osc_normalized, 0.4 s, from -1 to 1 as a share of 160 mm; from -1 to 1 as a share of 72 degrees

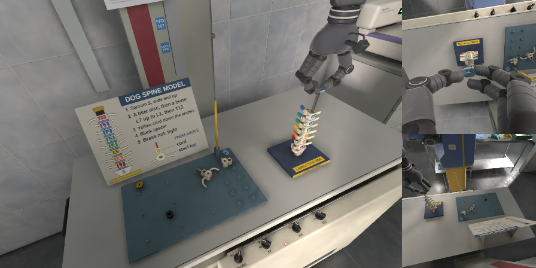R 592 -335 293, -1 0 -100, 25 97 0, 11, tips 0 -21 159, 15 18 161, -15 7 159. Base. Camera 264 183 616, 69 -27 -67, -44 -89 -9

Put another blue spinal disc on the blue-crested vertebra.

[-0.001, 0.001, -0.310, 0.000, 0.000, 0.000, 1.00, 0.000, 0.000, 0.000, 0.000, 0.000, 0.000, 0.000, 0.000, 0.000, 0.000, 0.000, 0.000]
